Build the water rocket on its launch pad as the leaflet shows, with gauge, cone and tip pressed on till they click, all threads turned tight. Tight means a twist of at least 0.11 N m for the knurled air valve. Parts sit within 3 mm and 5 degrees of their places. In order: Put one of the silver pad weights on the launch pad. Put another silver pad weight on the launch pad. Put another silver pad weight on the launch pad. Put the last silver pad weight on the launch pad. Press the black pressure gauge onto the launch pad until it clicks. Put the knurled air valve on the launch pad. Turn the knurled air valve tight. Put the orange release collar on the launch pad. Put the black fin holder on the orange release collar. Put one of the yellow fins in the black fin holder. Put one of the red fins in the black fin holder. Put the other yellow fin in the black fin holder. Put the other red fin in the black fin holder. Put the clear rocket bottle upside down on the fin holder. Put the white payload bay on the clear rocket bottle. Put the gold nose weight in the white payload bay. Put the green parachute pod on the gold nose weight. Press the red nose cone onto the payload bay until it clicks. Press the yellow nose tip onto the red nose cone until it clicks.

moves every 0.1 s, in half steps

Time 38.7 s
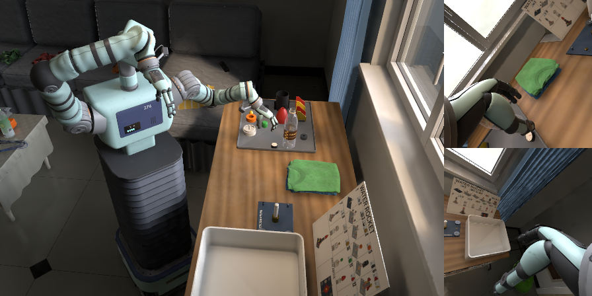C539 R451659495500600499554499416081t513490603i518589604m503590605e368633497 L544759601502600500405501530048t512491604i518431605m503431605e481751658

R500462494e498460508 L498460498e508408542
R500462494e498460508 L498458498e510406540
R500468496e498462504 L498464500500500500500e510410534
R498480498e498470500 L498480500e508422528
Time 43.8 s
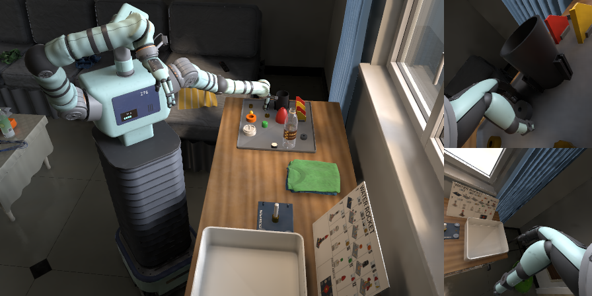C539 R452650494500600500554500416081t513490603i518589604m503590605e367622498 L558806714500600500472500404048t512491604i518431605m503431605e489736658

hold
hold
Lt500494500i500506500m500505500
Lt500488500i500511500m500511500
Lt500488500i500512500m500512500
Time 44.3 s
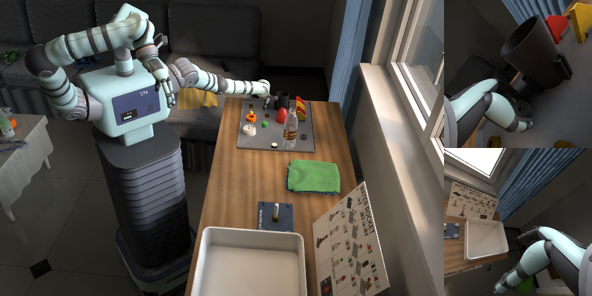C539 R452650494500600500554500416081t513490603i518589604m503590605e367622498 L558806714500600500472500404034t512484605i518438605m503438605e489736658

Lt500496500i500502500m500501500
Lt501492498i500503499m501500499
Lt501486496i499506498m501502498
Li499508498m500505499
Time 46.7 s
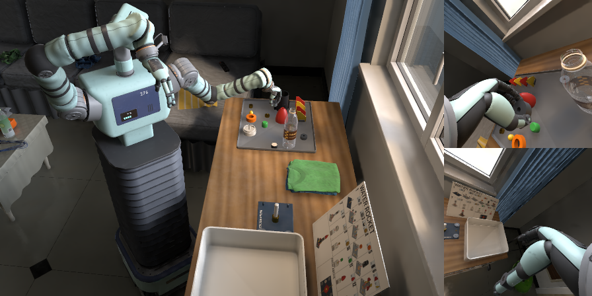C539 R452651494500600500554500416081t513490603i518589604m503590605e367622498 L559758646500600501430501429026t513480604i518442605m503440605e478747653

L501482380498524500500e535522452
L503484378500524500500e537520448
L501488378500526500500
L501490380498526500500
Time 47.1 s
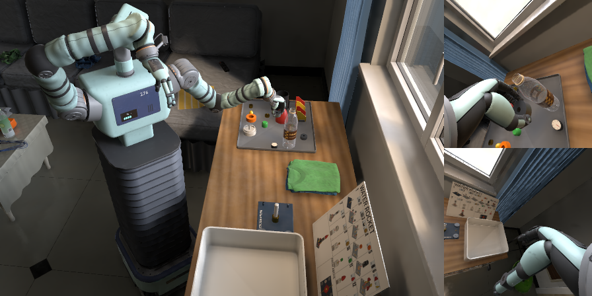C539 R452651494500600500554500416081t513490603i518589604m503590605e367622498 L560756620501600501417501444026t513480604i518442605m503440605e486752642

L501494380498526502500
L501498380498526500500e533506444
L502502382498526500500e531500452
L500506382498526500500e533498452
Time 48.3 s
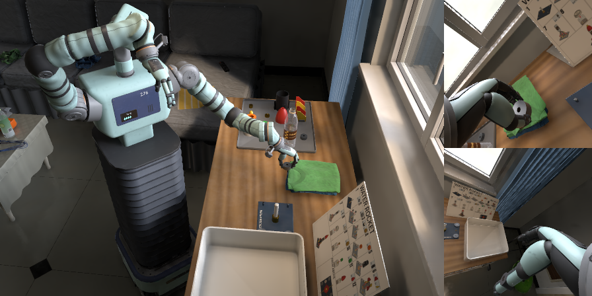C539 R452651494500600500554500416081t513490603i518589604m503590605e367622498 L562771542500600501400500496026t513480604i518442605m503440605e506749606

L501560404496522500500e515486453
L499572414498518500500e509488451
L498580432498514498500
L500580454496510498500
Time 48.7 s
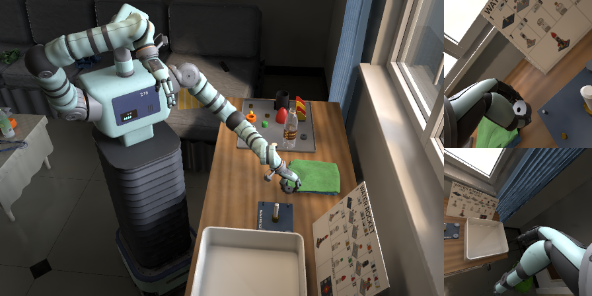C539 R452651494500600500554500416081t513490603i518589604m503590605e367622498 L562787524500600501400500509026t513480604i518442605m503440605e508746596

L499570474496508498500
L498550492
L498528500
hold
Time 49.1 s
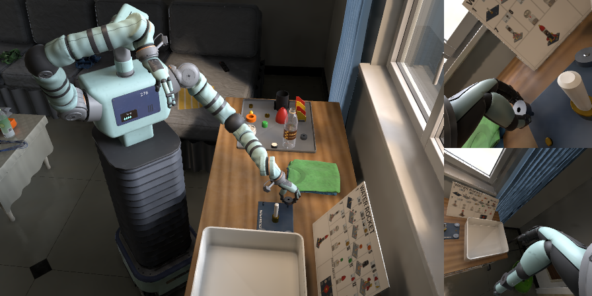C539 R452650494500600500554500416081t513490603i518589604m503590605e367622498 L562798522500600500401500512026t513480604i518442605m503440605e507747593

hold
hold
L498496500
hold
L496498496504500500500
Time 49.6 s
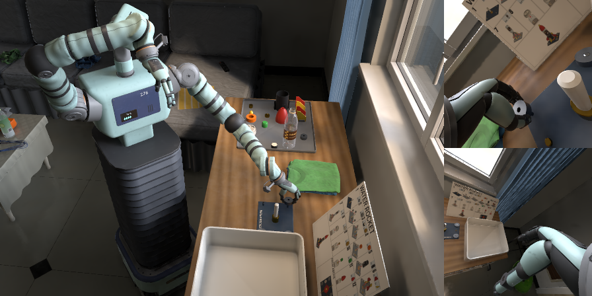C539 R452651494500600500554500416081t513490603i518589604m503590605e367622498 L562798522501600500401500512026t513480604i518442605m503440605e507747593

L494500492508500500500
L496502494
L496500498
L498500502t500485496i500508498
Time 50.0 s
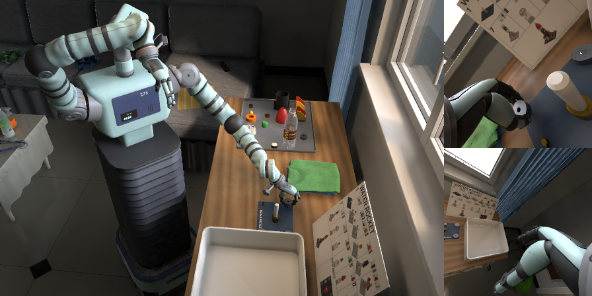C539 R452651494500600500554500416081t513490603i518589604m503590605e367622498 L562799520501600503401500512026t513480604i518442605m503440605e507747590

L500500504
L500500502
L500500502
L498500500
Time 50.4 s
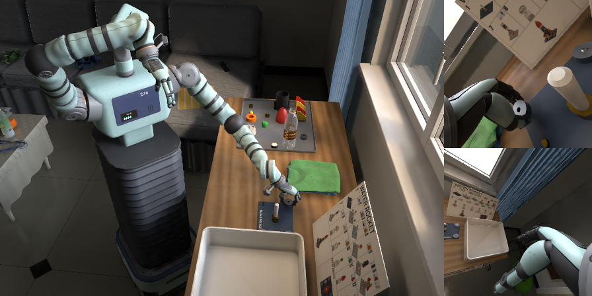C539 R452650494500600500554500416081t513490603i518589604m503590605e367622498 L562800521501600503401500512027t512480604i518442605m503440605e507747590

L498502500
L498504500
L498506500
L498506500
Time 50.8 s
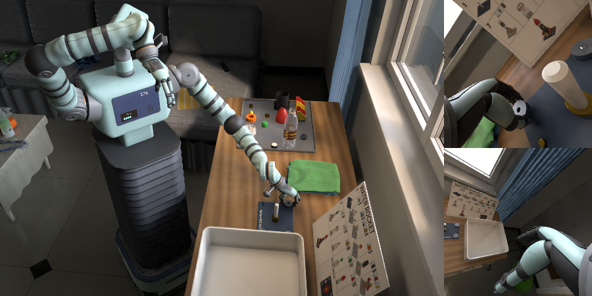C539 R452650494500600500554500416081t513490603i518589604m503590605e367622498 L562802521501600503401500512027t512480604i518443605m503440605e506747589

L498504500
L498506502
L496506502
L498502500
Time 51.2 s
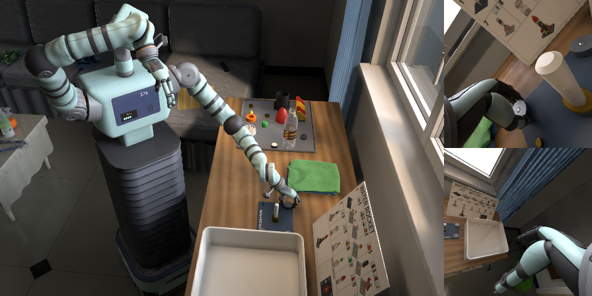C539 R452651494500600500554500416081t513490603i518589604m503590605e367622498 L562804521501600503401500512027t512480604i518443605m503440605e506747589

L498498500
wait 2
Lt502484496m501508497
hold
L496496502
hold
L496496502
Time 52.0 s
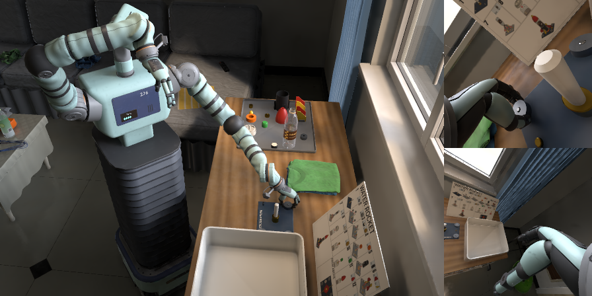C539 R452651494500600500554500416081t513490603i518589604m503590605e367622498 L562804521501600503401500512026t512480604i518443605m503440605e506747589

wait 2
Lt501489498i499506499m500506498
L498494500t500497500i500502500m500502500
Lt500501500i500499500m500499500
L498494502t500501500i500499500m500499500
L498492502t500501500i500498500m500498500
L498488500t500502500i500498500m500498500
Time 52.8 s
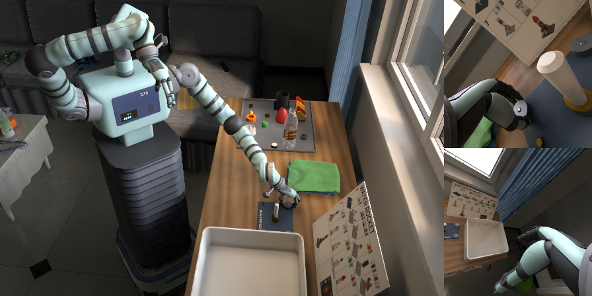C539 R452651494500600500554500416081t513490603i518589604m503590605e367622498 L562804521501600503401500512031t512483604i518440605m503438605e506747589

L496474500t500506500i500493500m500494500
L496454500t500508500i500491500m500493500
L498424502500502500500e515488511
L500400504502504500500i499496500e521484513
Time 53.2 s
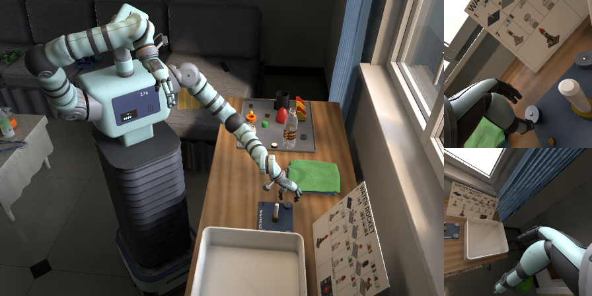C539 R452650494500600500554500416081t513490603i518589604m503590605e367622498 L562791521501600503401500513046t512490604i518432605m503431605e507746592

L503390510500504500500e519484511
L503390514500506500500e519484509
L507390520500508500500e521480509
L512394529502510500500e523478513
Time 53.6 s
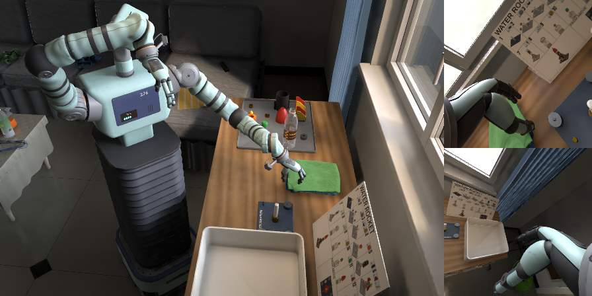C539 R452651494500600500554500416081t513490603i518589604m503590605e367622498 L563771524501600503401501517048t512491604i518431605m503431605e512743595

L516400543502512502500e525474525
L521406555500516502500
L528420571500518500500
L534436582500520500500
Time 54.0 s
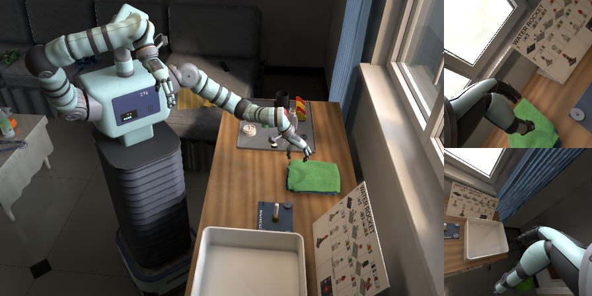C539 R452651494500600500554500416081t513490603i518589604m503590605e367622498 L569750538501600503405501530048t512491604i518431605m503431605e517737604

L535456584500520502500
L533470582500520502500
L528482569498516500500
L521490551498512500500
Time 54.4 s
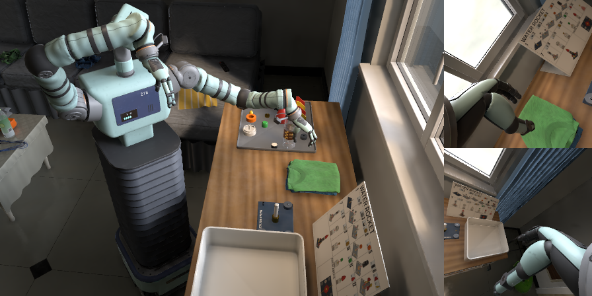C539 R452650494500600500554500416081t513490603i518589604m503590605e367622498 L577744555501600501410500543048t512491604i517431605m503431605e518733619

L510494528
L501496510502502500500
hold
hold
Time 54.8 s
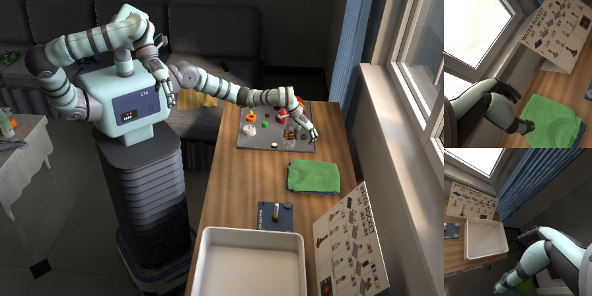C539 R452651494500600500554500416081t513490603i518589604m503590605e367622498 L578744557501600502411500545048t512491604i517431605m503431605e518732622

B499501500
B494505500
B485513500
B474522500
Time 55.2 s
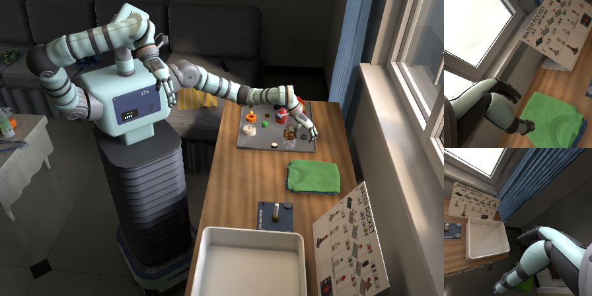C539 R453651497500600501554501416081t513490603i518589604m503590605e368622502 L578744561501600503411500545048t512491604i517431605m503431605e519732626

B465529500
B459534501
B455537501
B455538500
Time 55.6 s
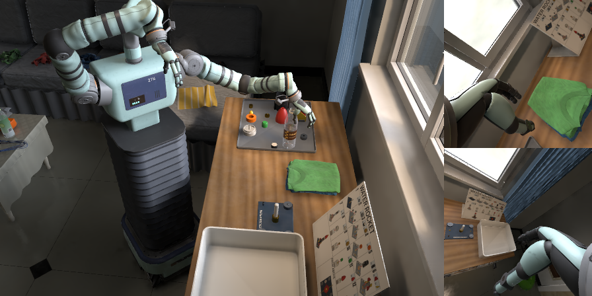C539 R456650525500600500554500416081t513490603i518589604m503590605e371622525 L581744588501600501411500545048t512491604i517431605m503431605e521732649

B458536500
B463531501
B471524501
B480516500
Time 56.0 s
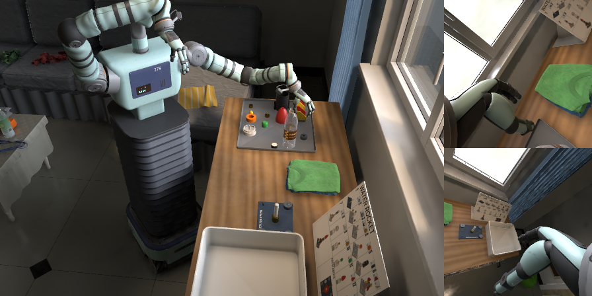C539 R459650544500600500554500416081t513490603i518589604m503590605e373622545 L584744607501600501411500545048t512491604i517431605m503431605e524732669

B491507500
hold
hold
hold
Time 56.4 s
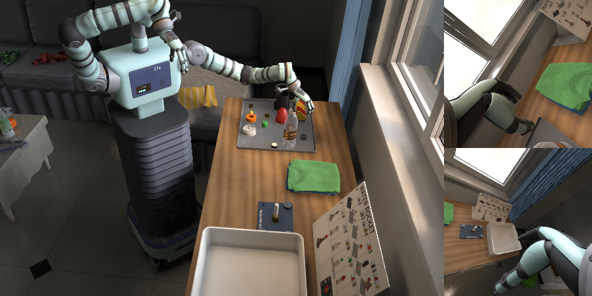C539 R458651543500600501554500416081t513490603i518589604m503590605e373622548 L584744607501600502411500545048t512491604i517431605m503431605e524732672

hold
hold
hold
hold
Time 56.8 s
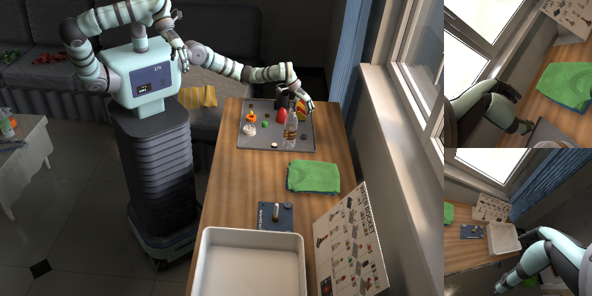C539 R459650545500600500554500416081t513490603i518589604m503590605e374622549 L584744609501600502411500545048t512491604i517431605m503431605e524732673

hold
hold
L507498522500506500500
L517500549498512500500
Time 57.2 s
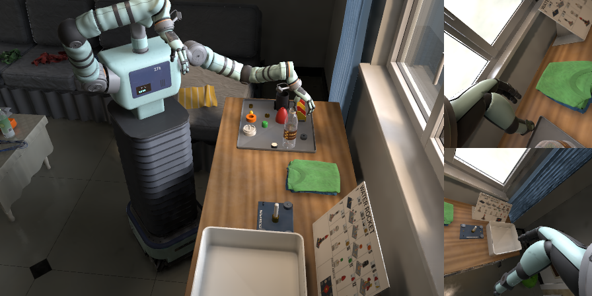C539 R459651544500600500554500416081t513490603i518589604m503590605e374622549 L585744609501600502411500546048t512491604i517431605m503431605e524732674

L526510573498516500500
L535522588500520500500
L535538588500522500500
L530552579498522500500
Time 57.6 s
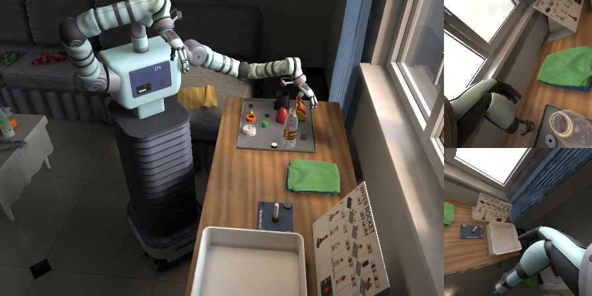C539 R459650545500600500554500416081t513490603i518589604m503590605e374622549 L593752629500600500421500561048t512491604i517431605m503431605e520732683

L525570565500520500500e478524507
L519582551500516500500e482530495
L512592537500512500500
L507598528502510498500
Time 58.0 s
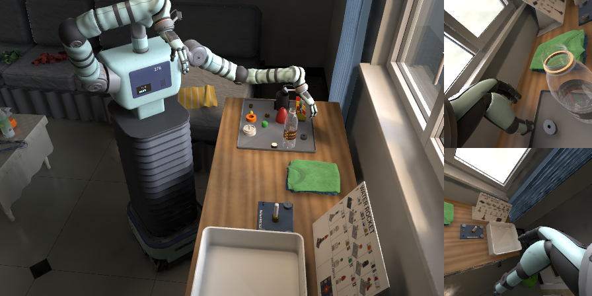C539 R459651544500600500554500416081t513490603i518589604m503590605e374622548 L598771640499600499428500570048t512491604i517431605m503431605e516738684

L505600520502508498500
L503600512
L498590506500504498500
L498576502
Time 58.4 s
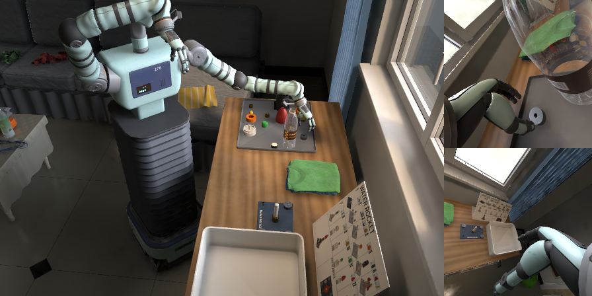C539 R459651544500600500554500416081t513490603i518589604m503590605e374622549 L599793642500600499431500573048t512491604i517431605m503431605e514743679

L498554500
L496534500
L496514500
hold
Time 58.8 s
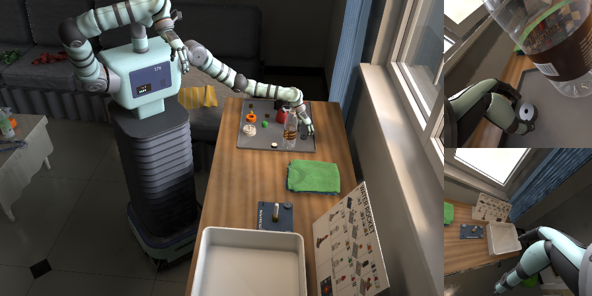C539 R459650544500600500554500416081t513490603i518589604m503590605e374622549 L599801642500600500431500573048t512491604i517431605m503431605e514744675

L498496500
hold
L498496500
L498504500
L500512500
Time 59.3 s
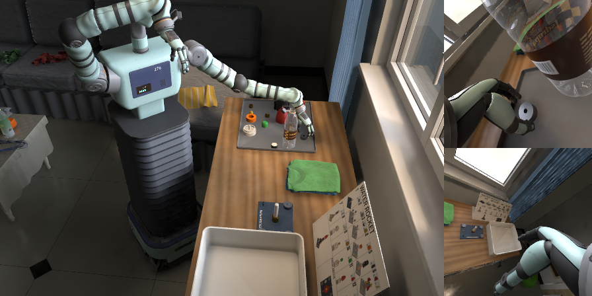C539 R459651544500600500554500416081t513490603i518589604m503590605e374622549 L599802642500600500431500573048t512491604i517431605m503431605e514744675

L500518500
L498518500
L496512500
L496506500
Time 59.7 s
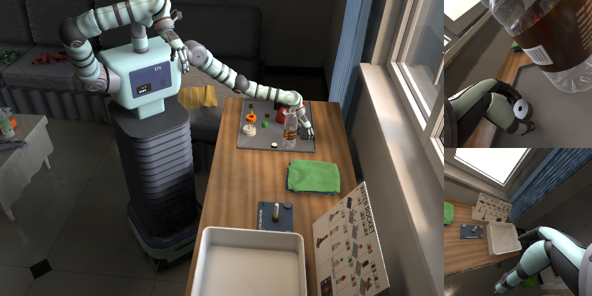C539 R459651544500600500554500416081t513490603i518589604m503590605e374622549 L599806642500600500431500573048t512491604i517431605m503431605e515744672

hold
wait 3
Lt501496500i500503500m500503500
Lt501490500i500508500m500509500
Li500509500m500509500
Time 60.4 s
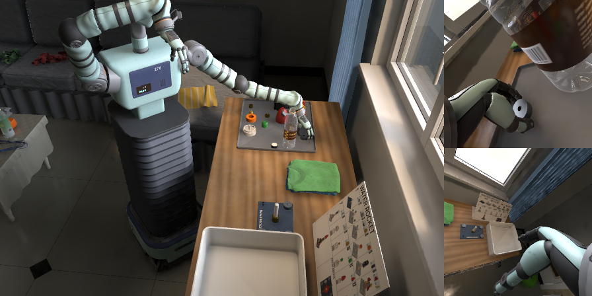C539 R459651544500600500554500416081t513490603i518589604m503590605e374622549 L599806642500600500431500573037t513485605i517436605m503436605e515744672

Lt500495500i500503500m500501500
Lt499500500i500501500m500502500
hold
Lt500494499i500505499m500504499
Lt501487497i500509498m500505498
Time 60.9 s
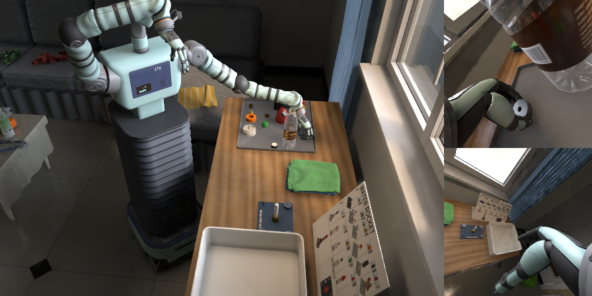C539 R459651544500600500554500416081t513490603i518589604m503590605e374622549 L599806642500600500431500573030t513482604i518439605m503439605e515744672

Lt501484496i500511498m500506498
hold
Lt501485497m501506499
Li499510498
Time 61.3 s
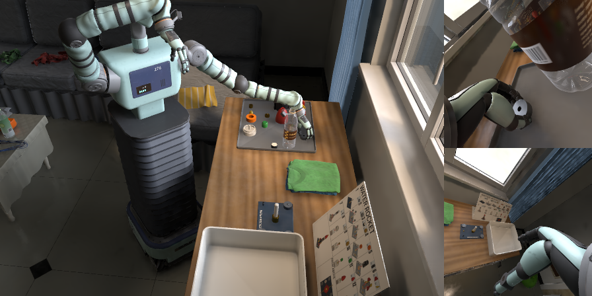C539 R459651544500600500554500416081t513490603i518589604m503590605e374622549 L599806642500600500431500573028t513481604i518440605m503440605e515744672

Lt501488497i499508498m501505499
Lt501490498i499507499m500504499
hold
hold
L498494502
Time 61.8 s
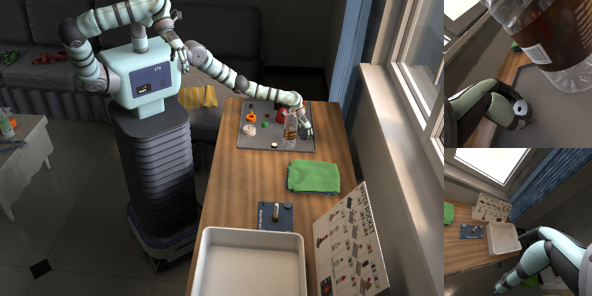C539 R459650544500600500554500416081t513490603i518589604m503590605e374622549 L599806642500600500431500573029t513481604i517440605m503440605e515744672

hold
hold
hold
L496470500
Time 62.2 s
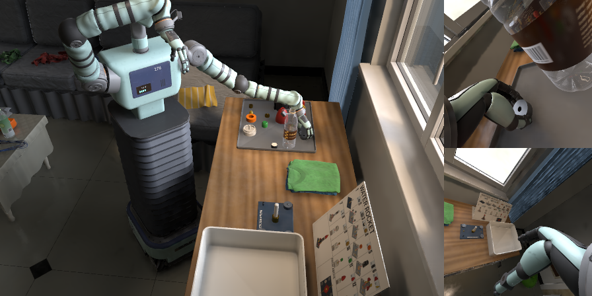C539 R459651544500600500554500416081t513490603i518589604m503590605e374622549 L599806642500600500431500573029t513481604i517440606m503440605e515744672

L496442500
L496414498500498502500t500489498
L496392496500496502500t500487497i500509498m500505499
L494384494500494500500t500485496i500510497e503482528
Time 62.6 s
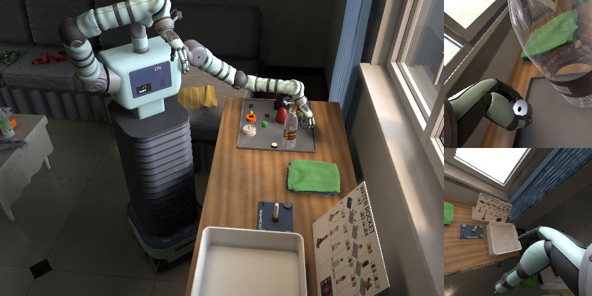C539 R459650545500600500554500416081t513490603i518589604m503590605e374622549 L599786642500600500430500571028t513481604i518441605m503440605e514742679

L491384488500492500500m501506498
L489384481500488500500t501484496i500510497m501508498
L487388475500486500500
L480392463500482500500
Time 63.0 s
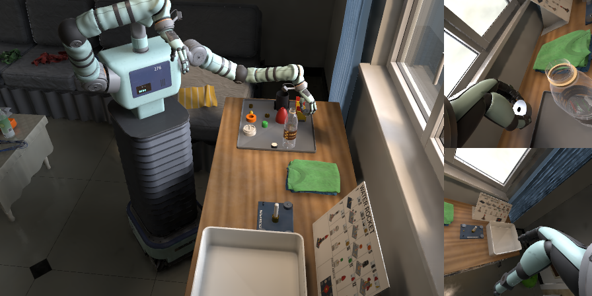C539 R459651544500600500554500416081t513490603i518589604m503590605e374622548 L597765638500600501424500565027t512481604i518442605m503441606e516737685

L473398449498478502500
L467410434498472502500e525480481
L462426422500470500500e526484467
L460446416500468500500e526486459
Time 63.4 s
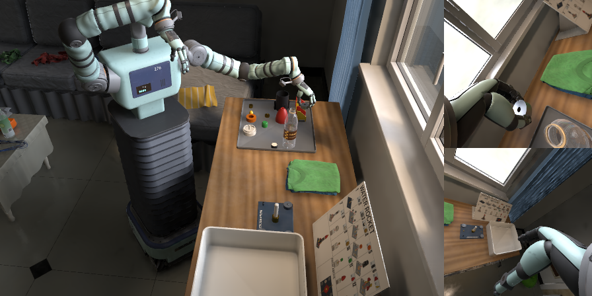C539 R459650544500600500554500416081t513490603i518589604m503590605e374622549 L589745622500600501411500546027t512481604i519442605m503441606e521732682

L460464418498470500500e524490453
L464478432498474500500e518496453
L471486449500480500500e514500459
L482490471500490500500
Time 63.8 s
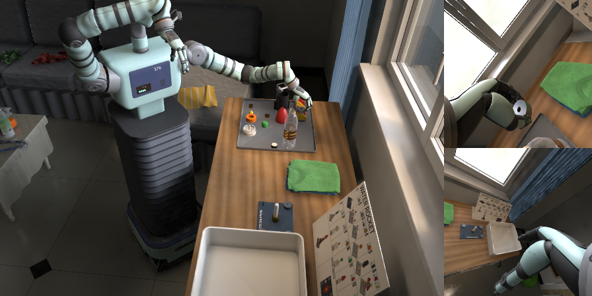C539 R459651544500600500554500416081t513490603i518589604m503590605e374622549 L583742608500600501404500529027t512481604i519442605m503441606e525731672

hold
hold
hold
hold
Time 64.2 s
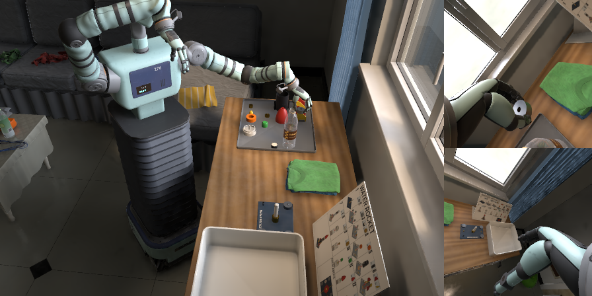C539 R459650545500600500554500416081t513490603i518589604m503590605e374622549 L583741608500600500404500529027t512481604i519442605m503441606e525731671

B503494500
B509482499
B514471499
Lt502484496m500508497 B519461499
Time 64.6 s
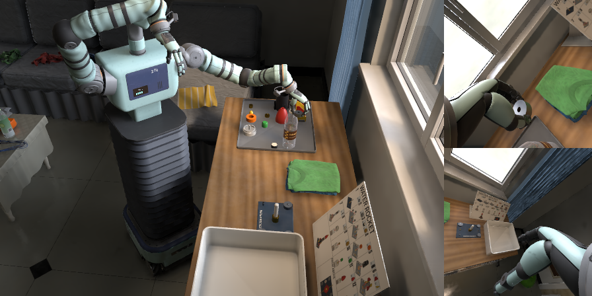C539 R454650537500600500554500416081t513490603i518589604m503590605e369623541 L578742599500600500404500529027t512481604i519442605m503441606e522731664

B523453499
B526447498
B527446498
B526448498
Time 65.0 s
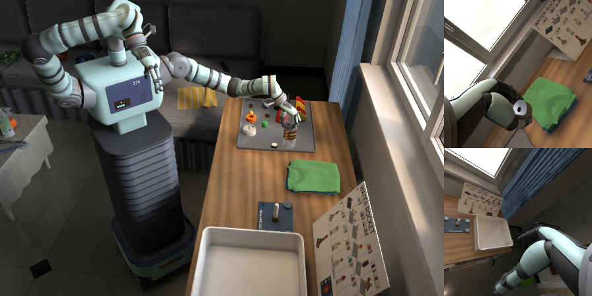C539 R439651512500600501553500415081t513490603i518589604m503590605e356622520 L563741575500600501404500530027t513481604i519443605m503441605e509731642

B524452498
B520458499
B515468499
B510480499
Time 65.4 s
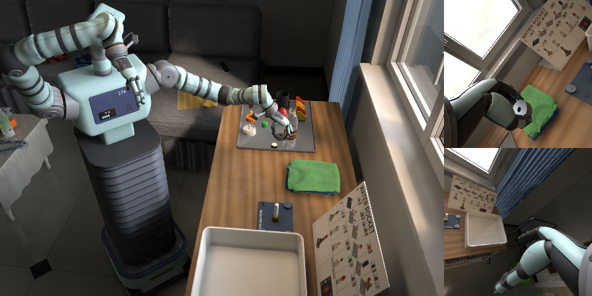C539 R428651496500600501553500415081t513490603i518589604m503590605e345622504 L553741558500600501405500530027t513481604i519443605m503441605e498731624

B504492500
hold
hold
hold
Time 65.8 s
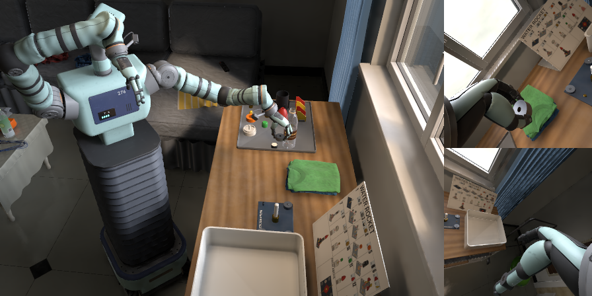C539 R430650498500600500553500415081t513490603i518589604m503590605e344622502 L554742559500600500405500530027t513481604i519443605m503441605e497731623

hold
hold
hold
hold
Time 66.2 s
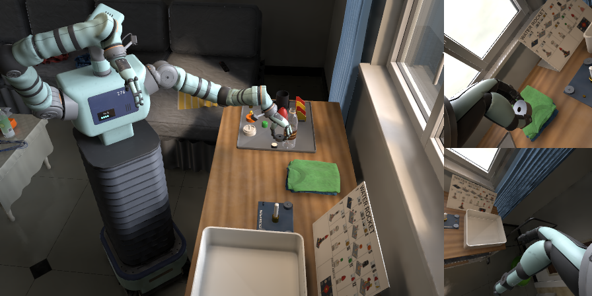C539 R429651496500600500553500415081t513490603i518589604m503590605e344622501 L553741558500600501405500530027t513481604i519443605m503441605e497731622

hold
L489498483500492500500
L475500457500482500500
L462508432500474500500
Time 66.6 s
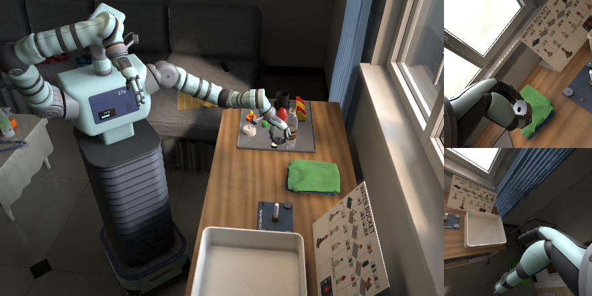C539 R429650497500600500553500415081t513490603i518589604m503590605e344622502 L550743552500600500402500521027t513481604i519443605m503441605e498731618

L453520415500468498500
L455536415500464498500
L459554424500466500500
L466570440498472500500t500483496i498509498m501508497
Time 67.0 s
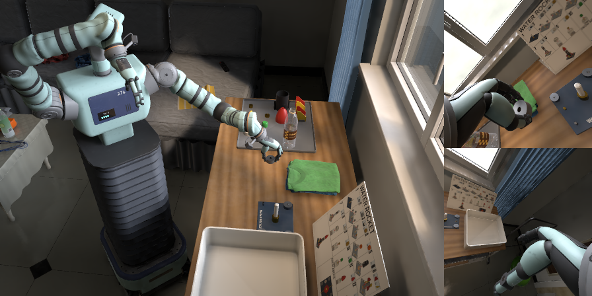C539 R429651496500600500553500415081t513490603i518589604m503590605e344622502 L541753534500600500400500495027t514481604i519443605m503441605e494737599

L471582456498476498500
L478590467500480498500
L483596477500486498500
L487600487500490500500
